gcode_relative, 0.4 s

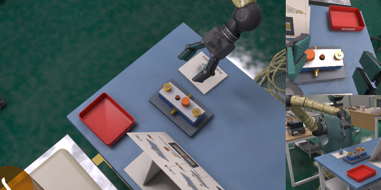R 645 -22 197, 76 7 -65, 8 -100 -1, 80. Camera 999 560 1360, -13 -43 -89, -93 38 -4

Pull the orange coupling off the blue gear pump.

G91 G1 X33.0 Y40.9 Z-13.3 A-1.2 B3.9 C14.4 S79.9
